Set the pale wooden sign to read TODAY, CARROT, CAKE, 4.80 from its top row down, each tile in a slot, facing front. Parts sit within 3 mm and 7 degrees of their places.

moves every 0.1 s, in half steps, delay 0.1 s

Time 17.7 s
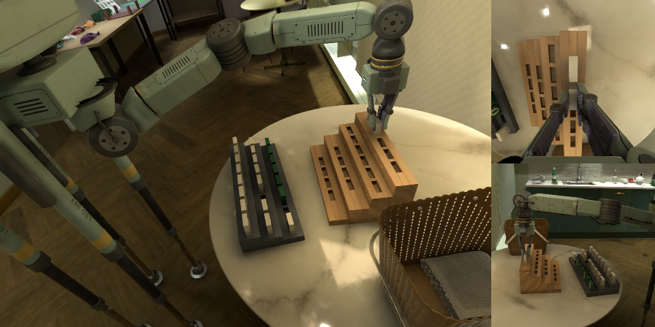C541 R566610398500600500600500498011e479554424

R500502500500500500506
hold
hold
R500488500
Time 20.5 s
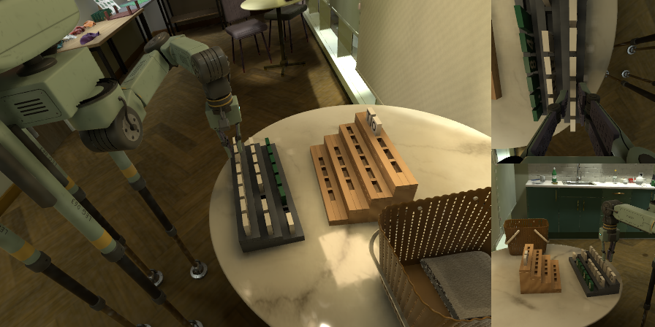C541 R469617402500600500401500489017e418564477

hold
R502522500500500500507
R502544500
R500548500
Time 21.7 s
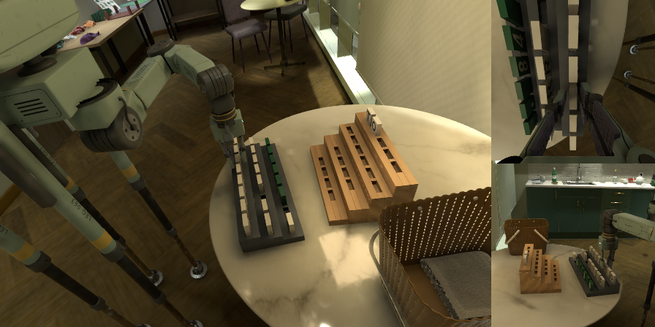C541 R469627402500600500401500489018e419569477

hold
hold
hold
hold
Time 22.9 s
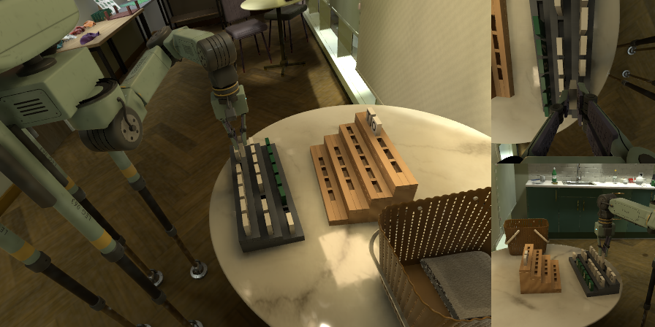C541 R479607400500600500400500491011e427558473

R605472484500504500500
R607476484500504498500
R607478482500504498500
R607478482500504498500
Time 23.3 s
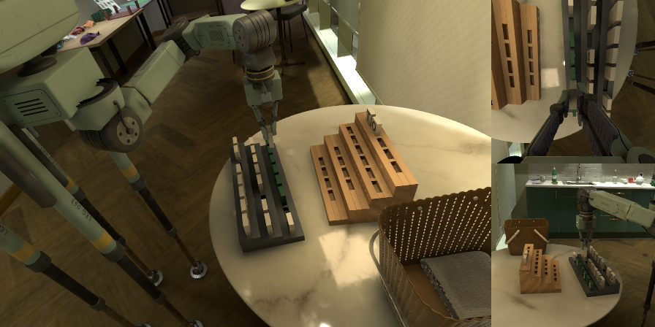C541 R502602397499600500400499494011e444555464

R607478482500504498500
R607478484500504496500
R607478484500504496500
R607478484502504498500
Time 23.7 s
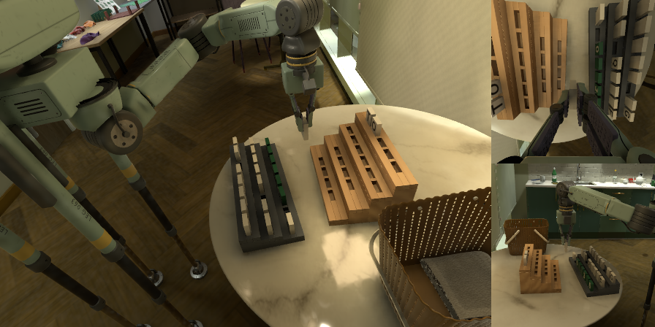C541 R524597393499600499400499496011e459553453

R609476482502504498500
R609478482
R605480484500504496500
R605488484
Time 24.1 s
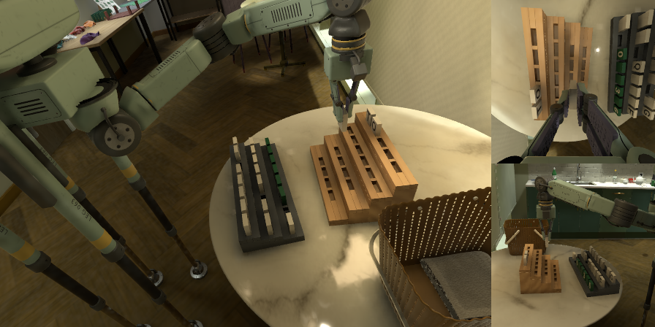C541 R547592389499600499400499499011e473551435

R605504484500504496500
R579542486502504496500
R554570493
R530568500
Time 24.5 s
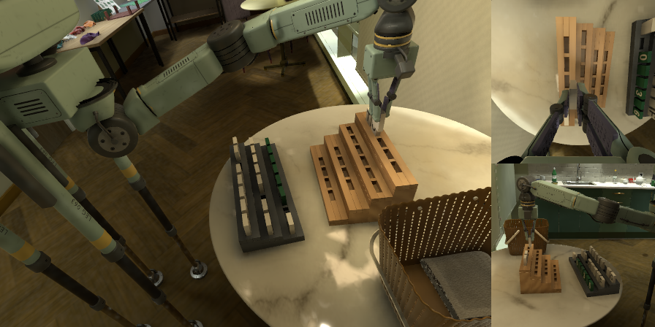C541 R564598386499600500400499502011e482556419

R512546501
R502522500
hold
hold
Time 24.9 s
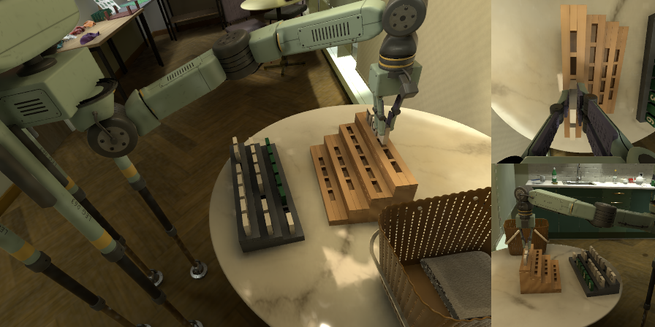C541 R566605386500600500400500502011e483559420

hold
R500510502
R500520502
R500526502
R500522502
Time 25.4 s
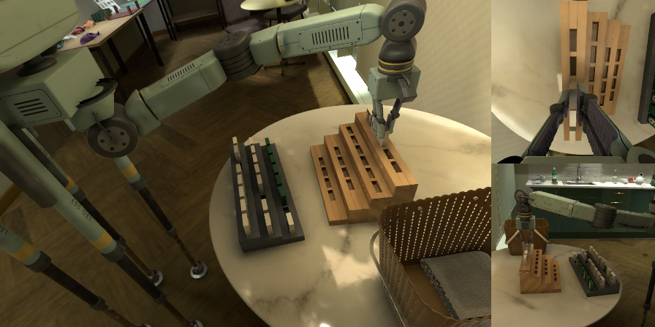C541 R565608386500600500400500502011e483560421

R500514502
hold
R500502500
hold
R500502500500500502510
R500502500500500502506
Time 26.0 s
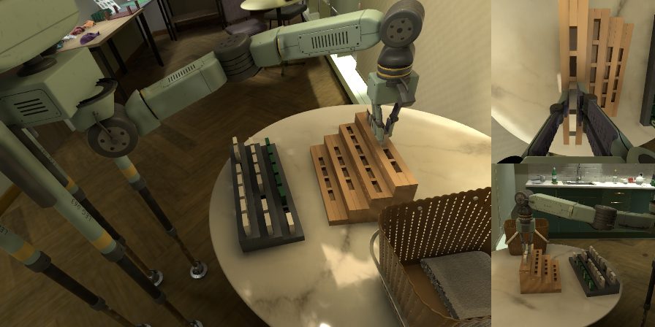C541 R565609386500600500400500502011e483561421

hold
hold
R500496500
R500480500
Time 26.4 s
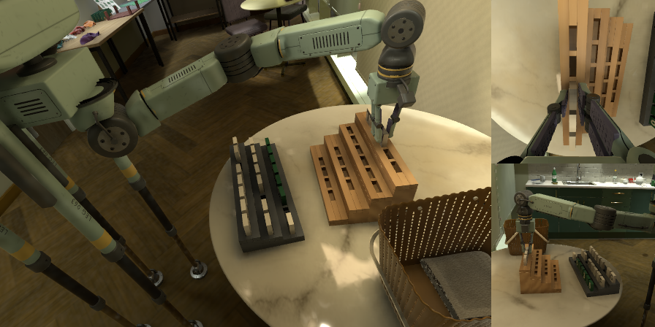C541 R565610386500600500400500502017e483561421

R494462500
R466452492
R433454486500498500500
R409472483500496500500
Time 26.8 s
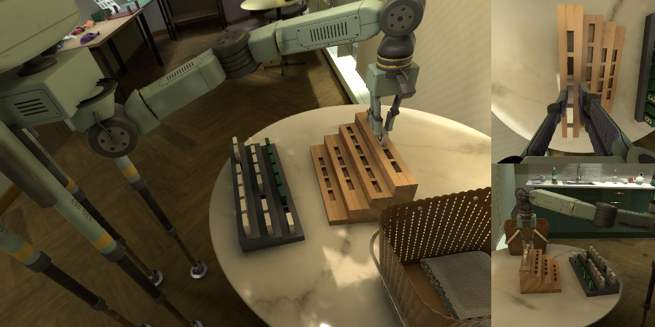C541 R561602385500600500400500501017e480556426

R395488480500496500500
R391498478500496502500
R391498478498496502500
R391500478498496502500
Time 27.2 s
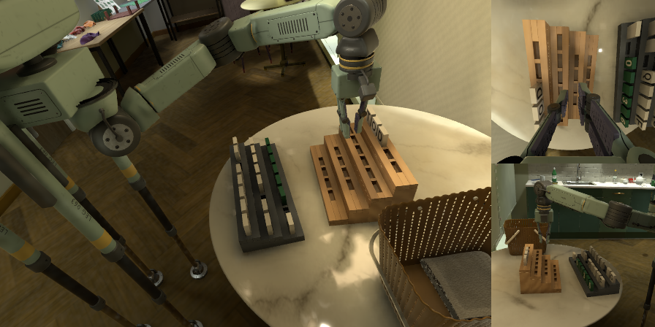C541 R539599381501600500400501498017e470554441

R389500478500496502500
R389500478500494502500
R391500478
R389500478500496504500e470496528
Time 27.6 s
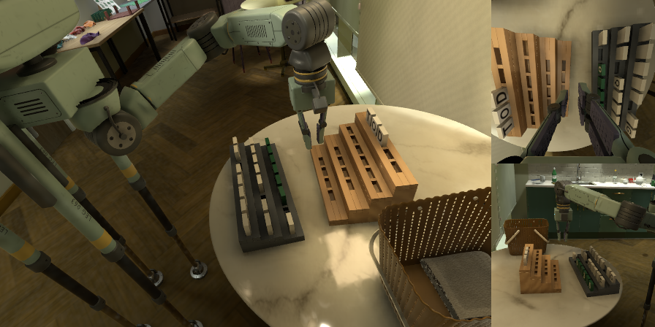C541 R516599376501600500400501495017e462551449

R389500478500496504500
R393500478498496502500
R391502478498496502500
R395514478500496502500
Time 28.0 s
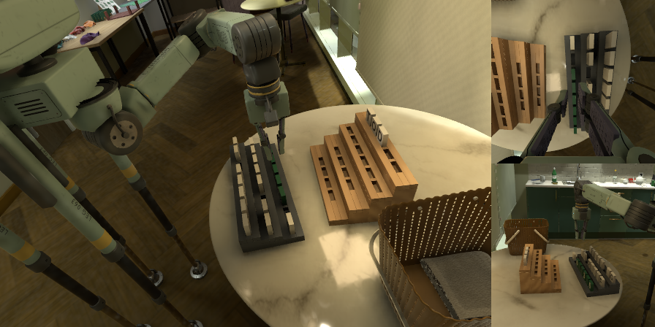C541 R492599372501600500400501492017e455549454

R403532479500496502500
R427560484500496504500
R454578491
R476574495
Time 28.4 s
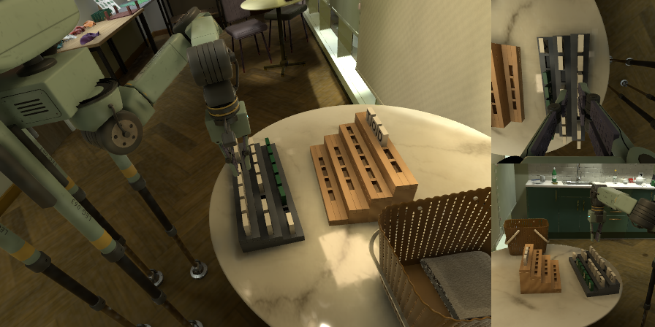C541 R475608368500600501401501489017e454551456

R490550497498500500500
R496524498
R498508500
hold
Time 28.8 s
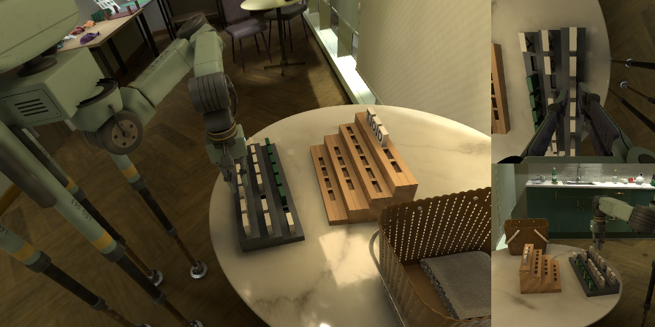C541 R472617368500600500401500489017e455554456

hold
R502522500500500500507
R502544500
R502548500
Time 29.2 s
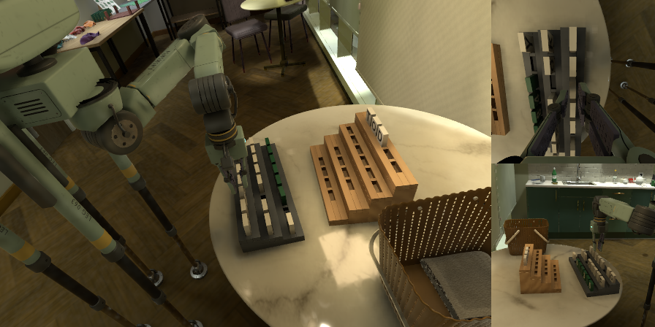C541 R472621368500600500401500489019e456556456

R500536500
R500518500500500500500
hold
hold
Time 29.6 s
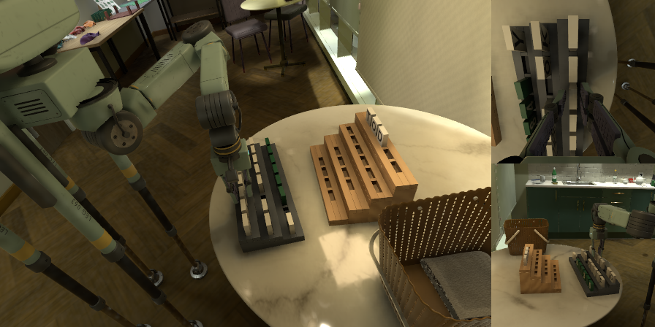C541 R473627368500600500401500489024e457558456

hold
R500500500500500500476
hold
hold
hold
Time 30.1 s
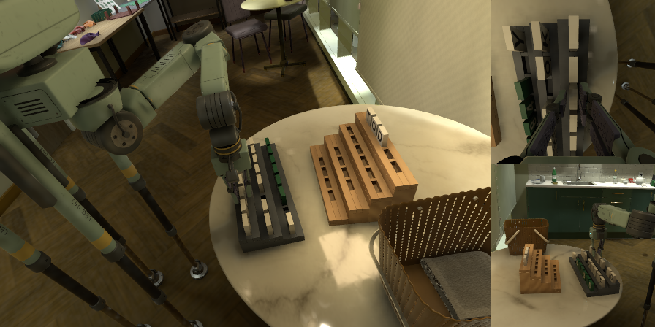C541 R473627368500600500401500489013e457558456

hold
hold
hold
hold
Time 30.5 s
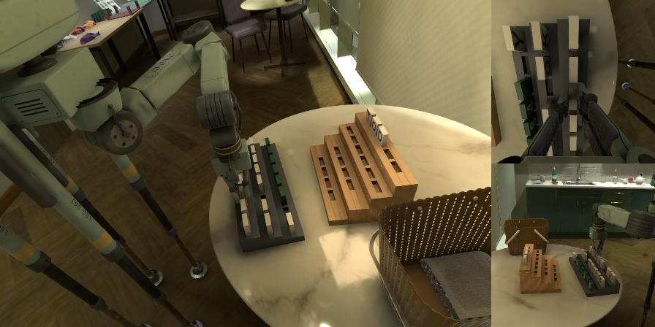C541 R473627368500600500401500489011e457558456

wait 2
R500482500
R502460500
R510434503
R524418503
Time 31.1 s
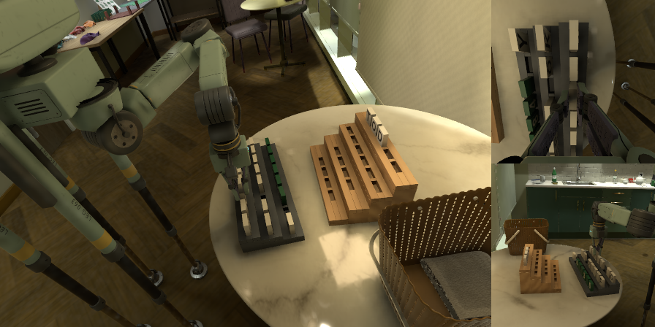C541 R473621368500600500401500489011e455554456

R548420503500502500500
R572434504
R592452505500504500500
R600468508500504500500
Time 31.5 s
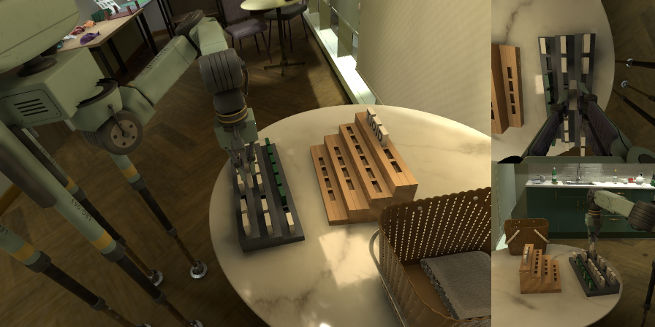C541 R485605368500600499400500491011e457550454

R602476508502504500500
R604478508502504498500
R604480508500504498500
R604480508500504498500
